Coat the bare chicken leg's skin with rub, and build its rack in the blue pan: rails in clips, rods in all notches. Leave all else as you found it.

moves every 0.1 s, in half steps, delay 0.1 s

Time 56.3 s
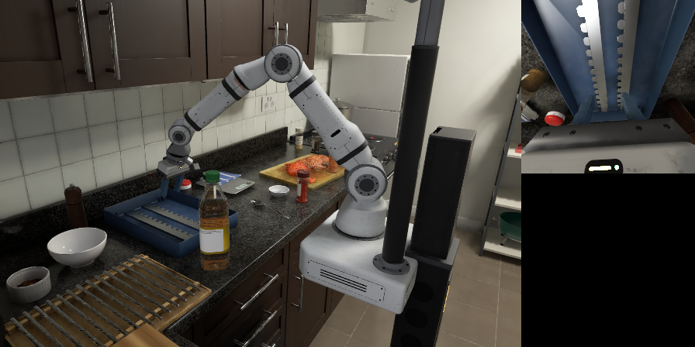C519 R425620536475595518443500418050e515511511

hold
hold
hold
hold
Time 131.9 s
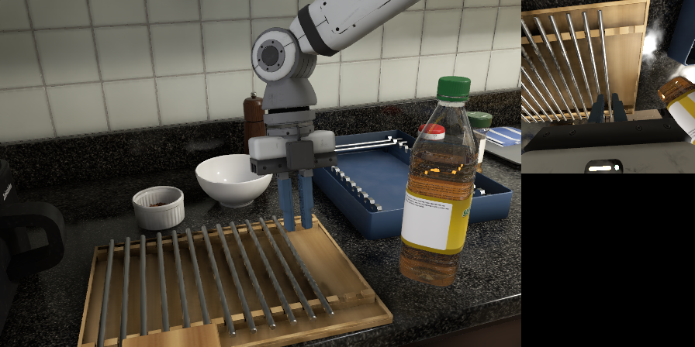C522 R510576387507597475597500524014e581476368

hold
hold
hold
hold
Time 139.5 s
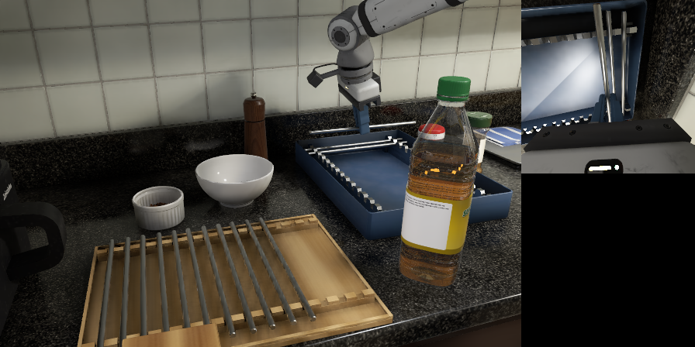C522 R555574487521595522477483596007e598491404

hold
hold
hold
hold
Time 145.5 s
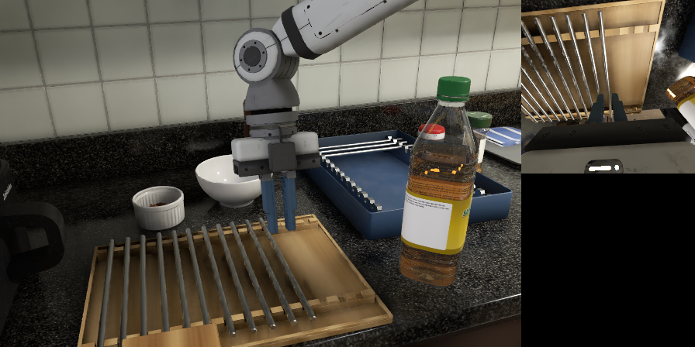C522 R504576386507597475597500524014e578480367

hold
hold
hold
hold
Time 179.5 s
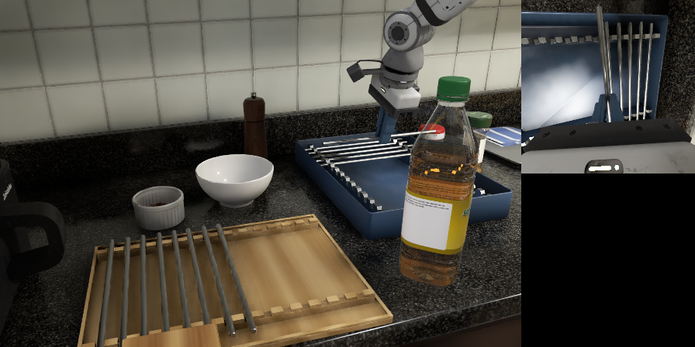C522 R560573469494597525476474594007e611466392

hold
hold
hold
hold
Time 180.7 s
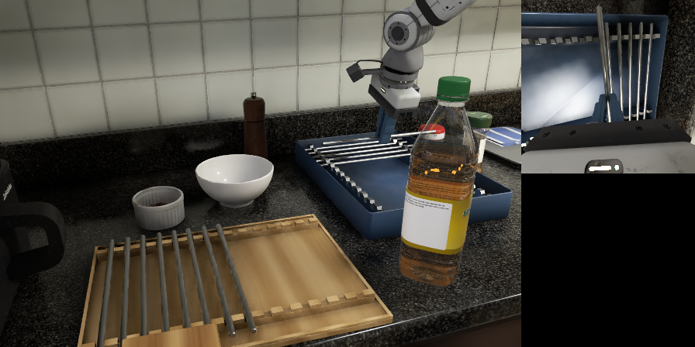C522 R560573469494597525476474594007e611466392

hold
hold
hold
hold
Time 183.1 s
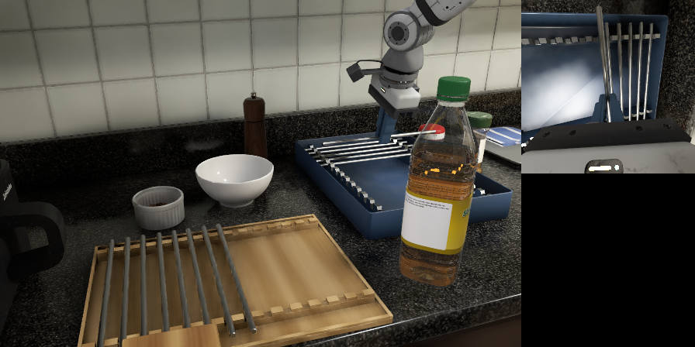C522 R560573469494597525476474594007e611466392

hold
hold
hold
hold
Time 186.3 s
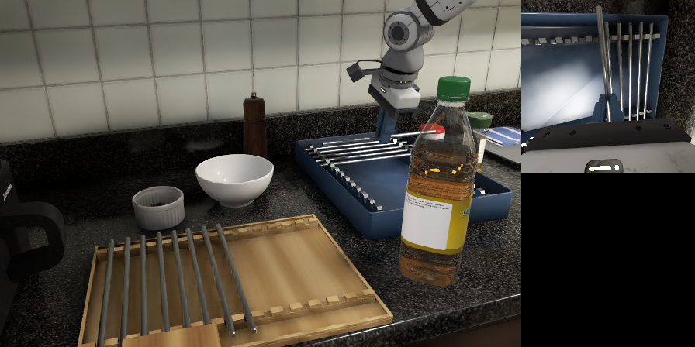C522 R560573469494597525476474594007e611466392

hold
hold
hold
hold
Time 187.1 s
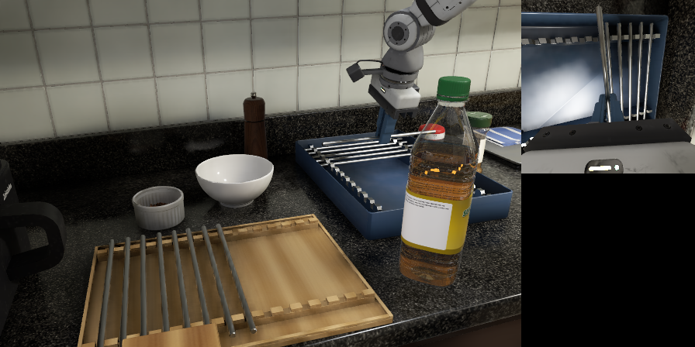C522 R560573469494597525476474594007e611466392

hold
hold
hold
hold
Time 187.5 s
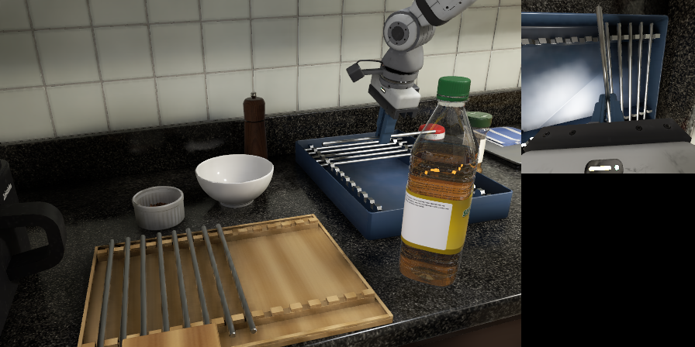C522 R560573469494597525476474594007e611466392

hold
hold
hold
hold
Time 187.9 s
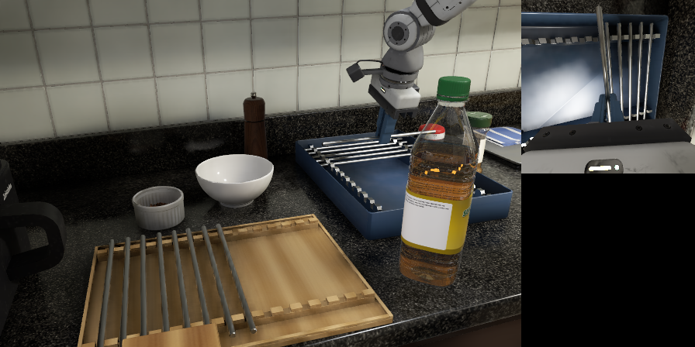C522 R560573469494597525476474594007e611466392

hold
hold
hold
R501524498
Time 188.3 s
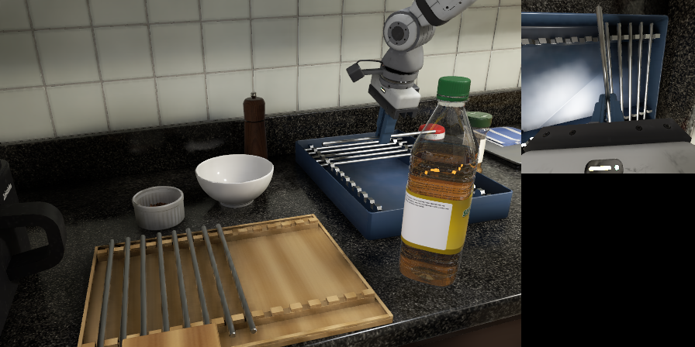C522 R560573469494597525476474594007e611466392

R499550497
R498558499
R500546500
R501534498
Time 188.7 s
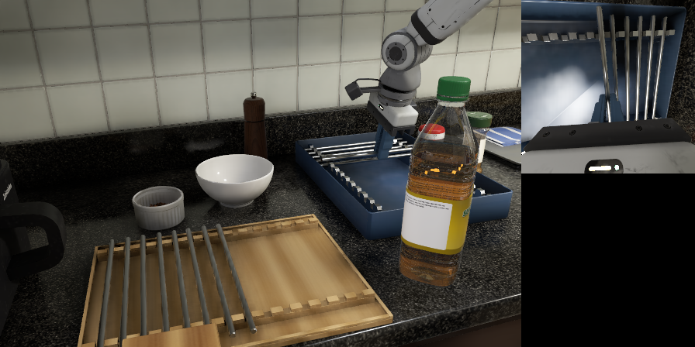C522 R560583469494597525476474594007e609469394

R500526500
R500514500
hold
R500500500
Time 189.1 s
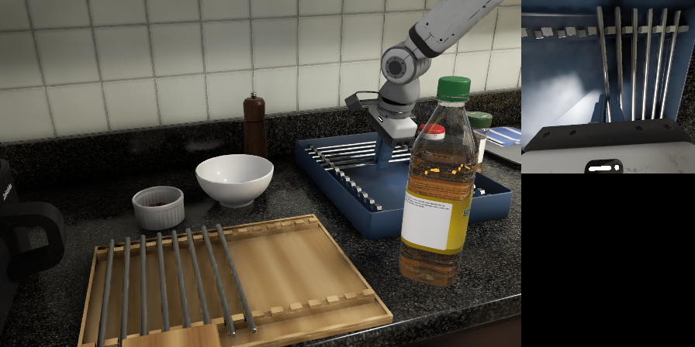C522 R560587469494597525476474594007e608472396

hold
hold
R500500500500500500510
R500500500500500500507
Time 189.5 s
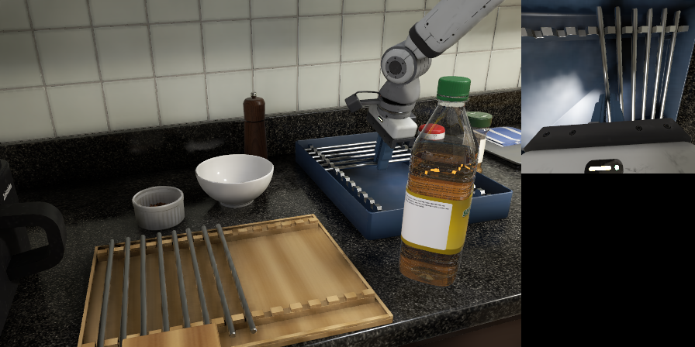C522 R560587469494597525476474594008e608472396

hold
hold
hold
R501472491
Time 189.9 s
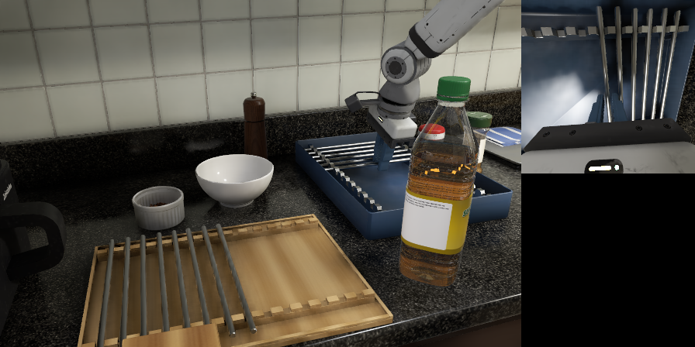C522 R560588469494597525476474594014e608472396

R499436478500502500500
R475426449495518504500
R440444418489538507500
R412464403484548507500
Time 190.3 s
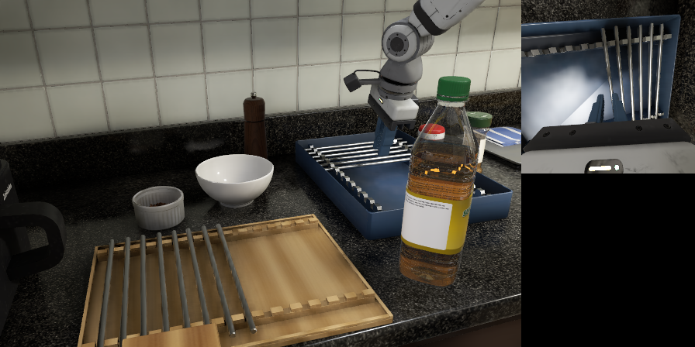C522 R557576461494597524486476596014e609466391

R404474398484552507500
R405480396485556505500
R405486396485556505500
R405492396486556503500
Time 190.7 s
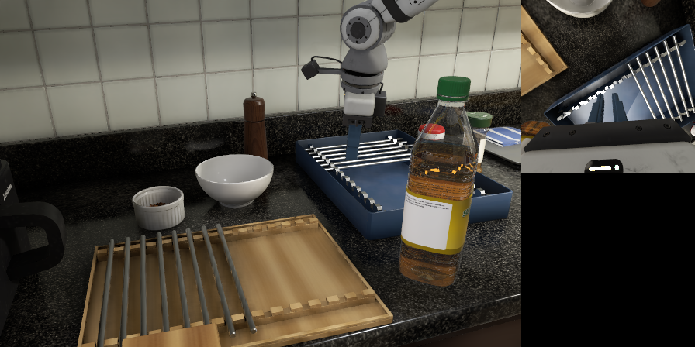C522 R534570437498599514530487595014e598465379

R406498397486556503500
R407508395489556503500
R408518394491556504500
R410520392492556502500
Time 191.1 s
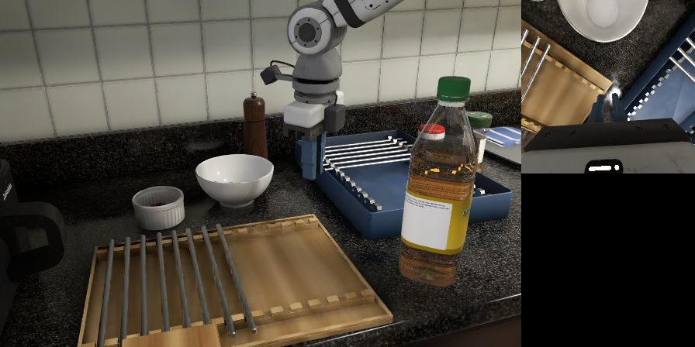C522 R516571417500600507562494578014e590469373

R411516393492556502500
R412514391493556503500
R415512391493556503500
R427510402496548502500
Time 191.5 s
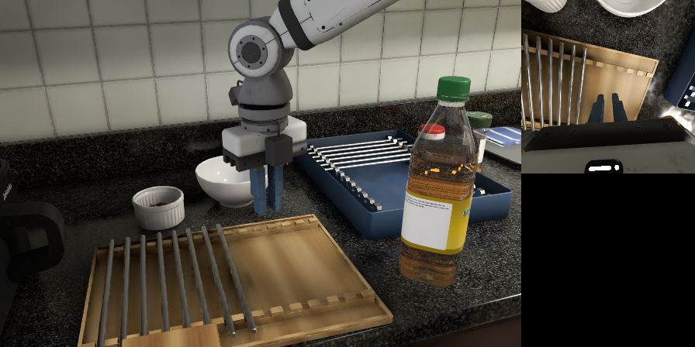C522 R495575391501600502591498542014e576480362

R442508424496538502500
R467506454496524502500
R487502483499510502500
hold
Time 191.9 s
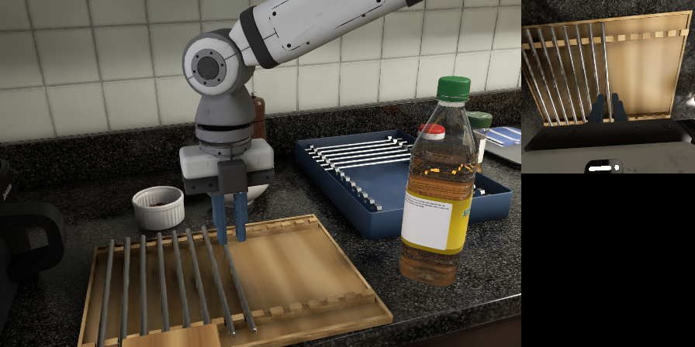C522 R487576380500600500597500524014e571485357

hold
hold
hold
hold
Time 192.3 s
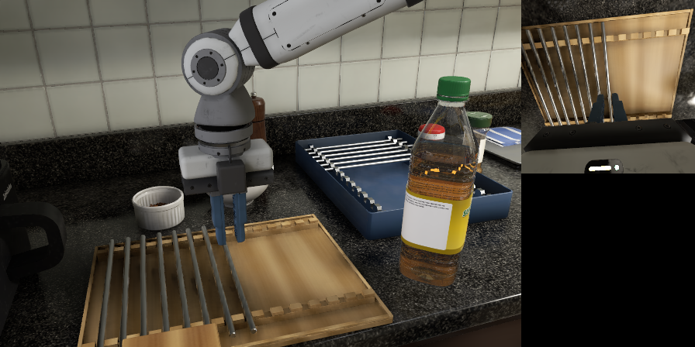C522 R487576380500600500597500524014e571485357

hold
hold
hold
hold
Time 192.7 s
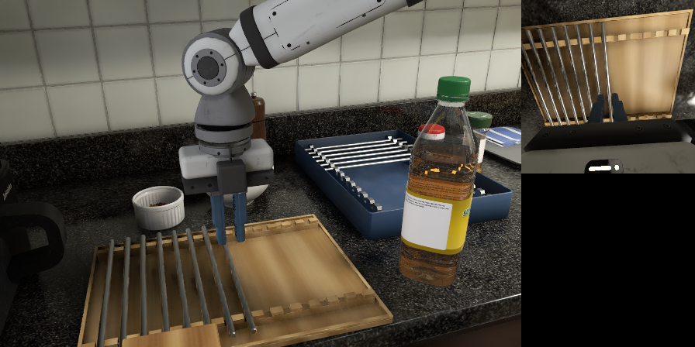C522 R487576380500600500597500524014e571485357

hold
hold
hold
hold
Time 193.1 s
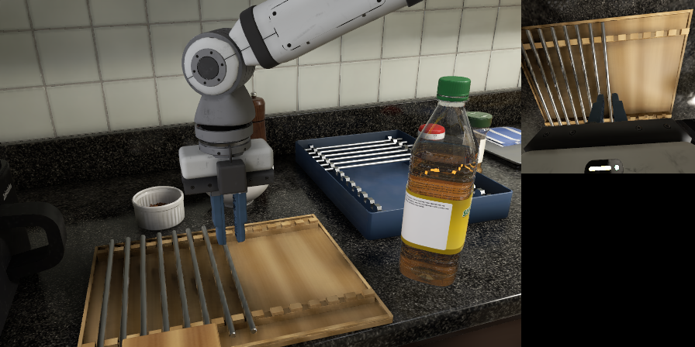C522 R487576380500600500597500524014e571485357

hold
hold
hold
hold
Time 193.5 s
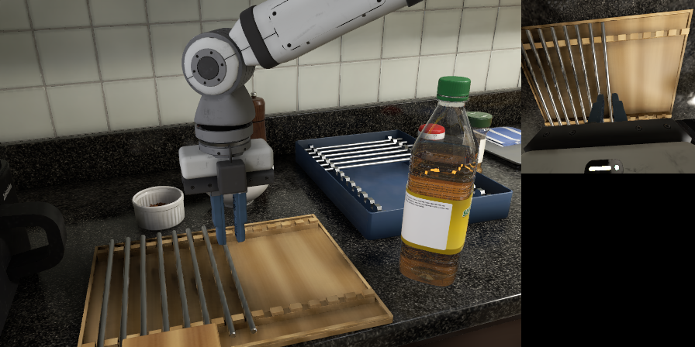C522 R487576380500600500597500524014e571485357

hold
hold
hold
hold
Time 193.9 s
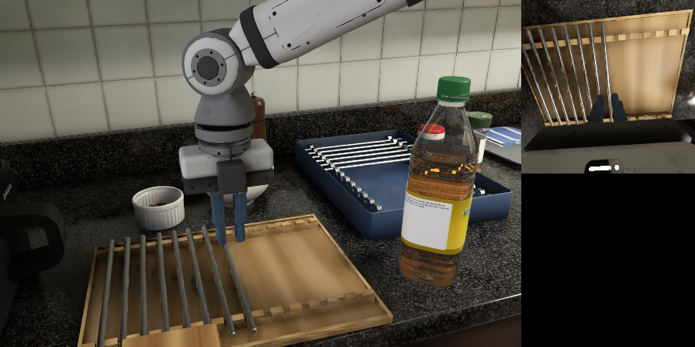C522 R487576380500600500597500524014e571485357

hold
hold
hold
hold
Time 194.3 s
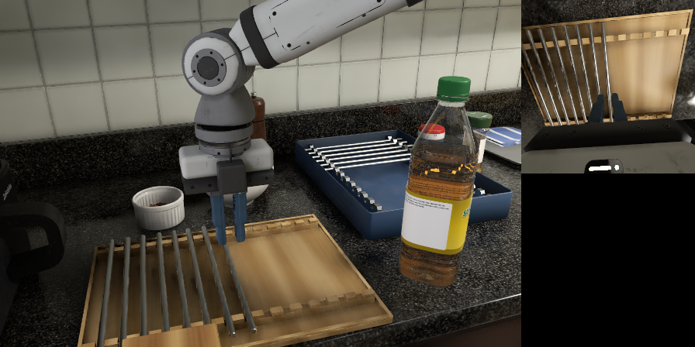C522 R487576380500600500597500524014e571485357

hold
R502526501
R502552501
R502560501
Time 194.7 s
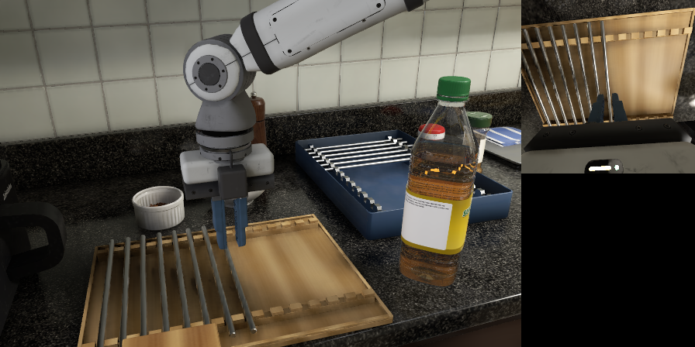C522 R487580380500600500597500524014e571486357

R500548500
R500534500
R500526500
R500514500
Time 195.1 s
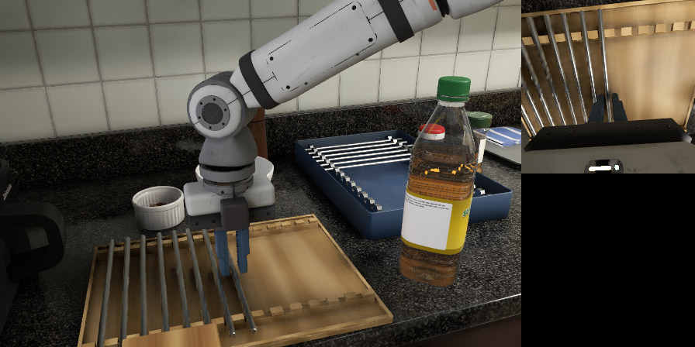C522 R487589381500600500597500524014e568490358

hold
R500500500
R500500500500500500486
hold
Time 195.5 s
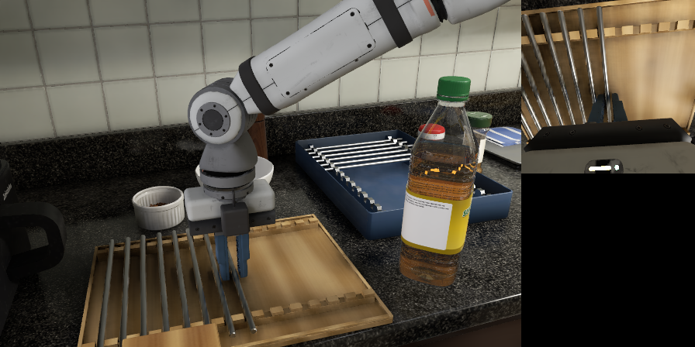C522 R487591381500600500597500524014e568491358

hold
hold
hold
hold
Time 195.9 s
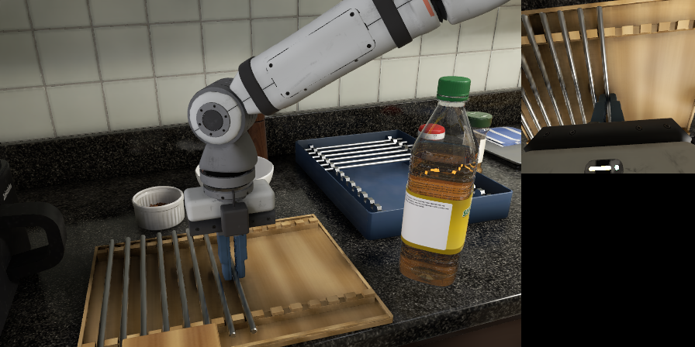C522 R487591381500600500597500524007e568491358

hold
hold
hold
hold
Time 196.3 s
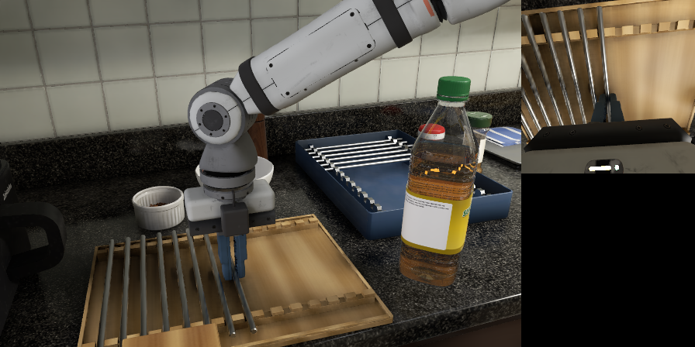C522 R487591381500600500597500524007e568491358

hold
hold
hold
R502460501
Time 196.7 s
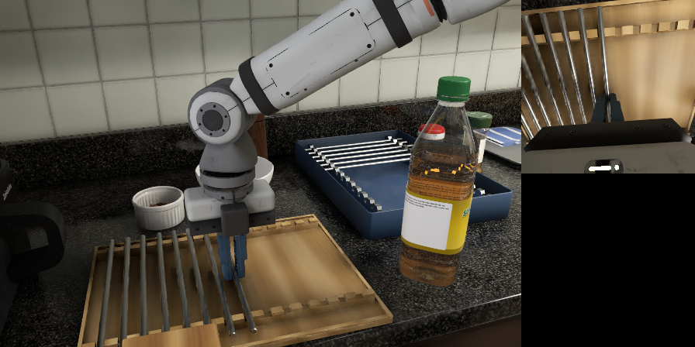C522 R487591381500600500597500524007e568491358

R508424510500494500500
R535414543503474502500
R564432580506454501500
R579450601509444501500
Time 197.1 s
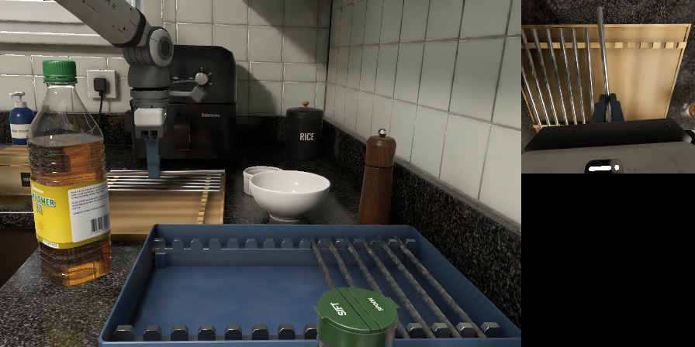C516 R455558446502600501518500402007e413465372

R589464397499440491500
R586478393497440492500
R585486389496444494500
R583496388495446496500
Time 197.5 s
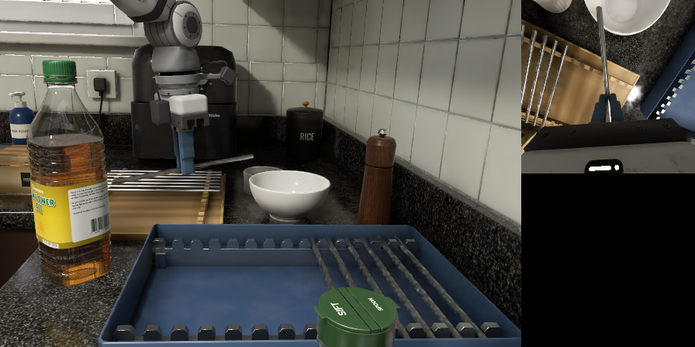C516 R476551420507600502562497421007e420450355

R581500388495446496500
R580502387494446493500
R580500385494448493500
R580502385494448493500
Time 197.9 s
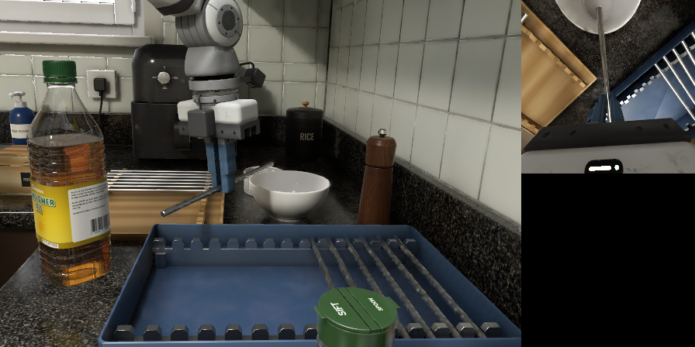C516 R491552399509600502585493448007e425447346

R580504387493446491500
R578506386493446491500
R576506390491448490500
R566508405490456492500
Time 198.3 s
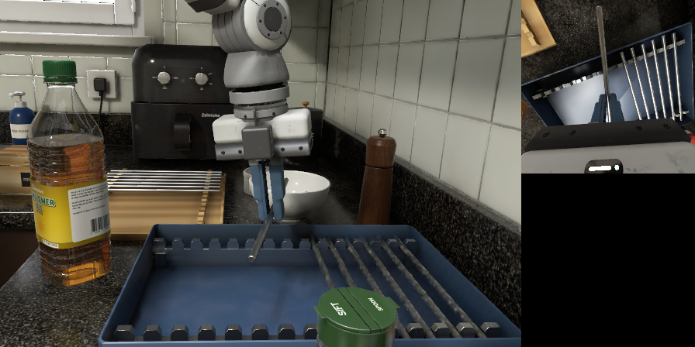C516 R510553372515599502598485489007e434445331

R549508429491466495500
R527504463495482496500
R509500488499494497500
hold
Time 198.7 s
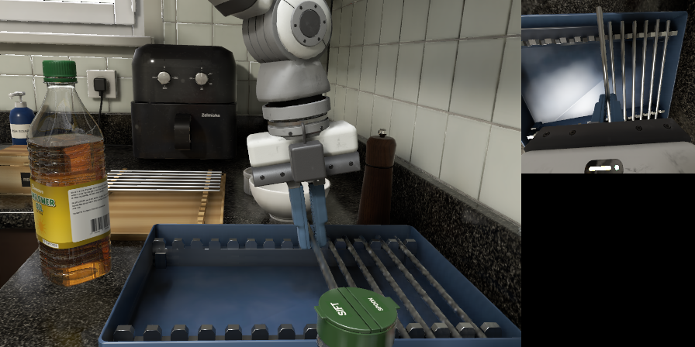C516 R517554362517599501598483505007e437446327

hold
hold
hold
R497498501
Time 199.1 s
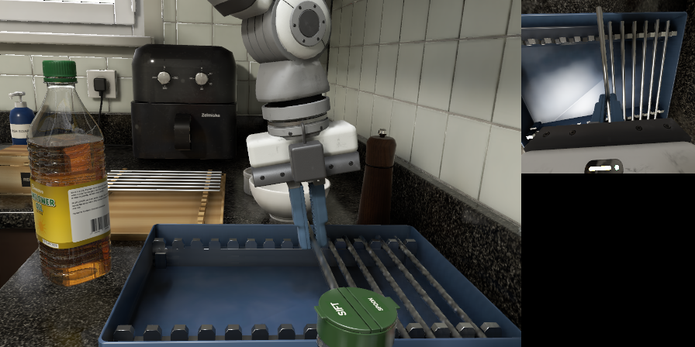C516 R517554362517598501598483506007e437445327

hold
hold
hold
hold
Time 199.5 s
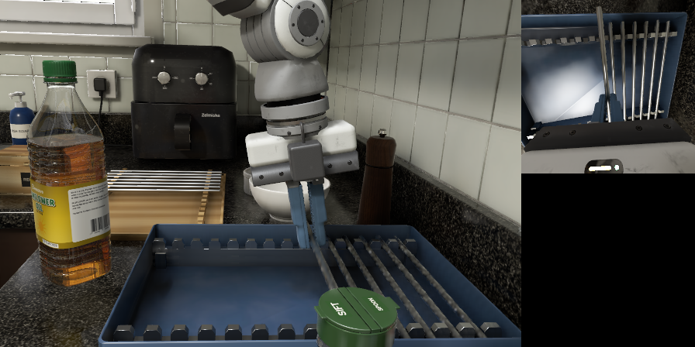C516 R517554362517598501598483506007e436445327

hold
hold
hold
hold
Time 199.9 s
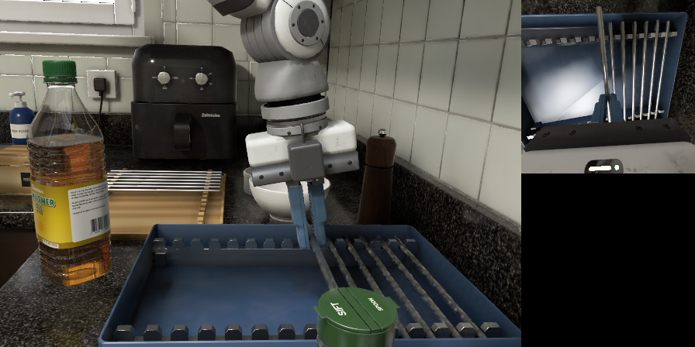C516 R517554362517598501598483505007e436445327

hold
hold
hold
hold
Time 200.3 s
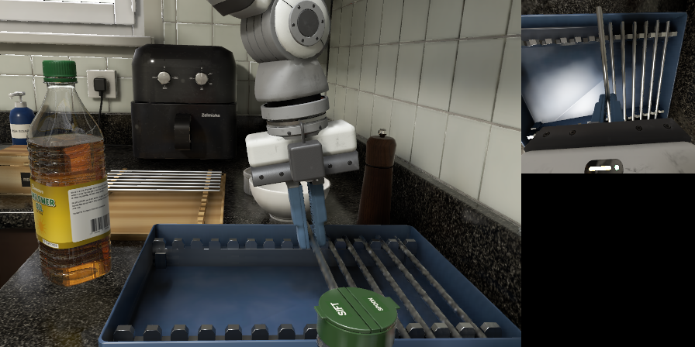C516 R517554362517598501598483505007e436445327

hold
hold
hold
hold
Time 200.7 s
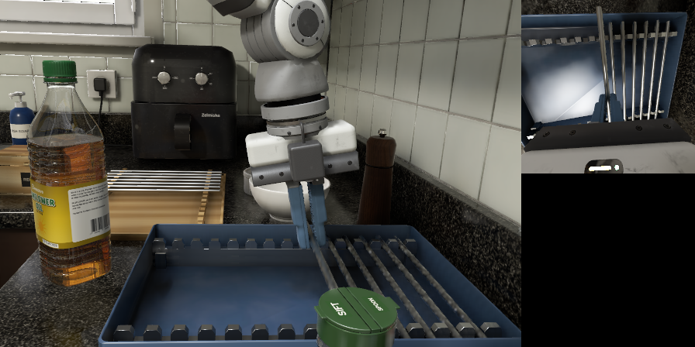C516 R517554362517598501598483505007e436445327

hold
hold
hold
hold
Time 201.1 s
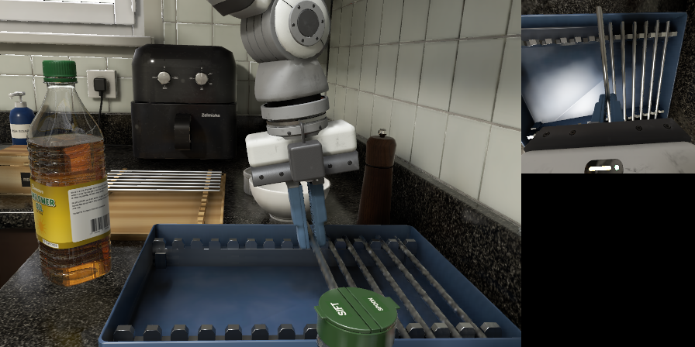C516 R517554362517598501598483505007e436445327

hold
hold
hold
hold
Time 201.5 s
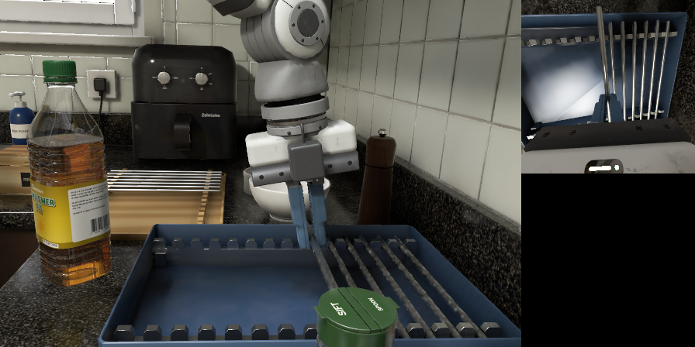C516 R517554362517598501598483505007e436445327

R499524502
R499550502
R499558502
R500548500
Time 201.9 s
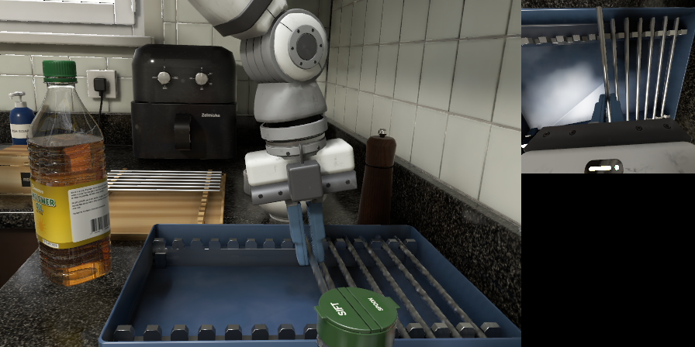C516 R517561363517598501598483506007e438448329

R498534499
R498526499
R500514500
hold
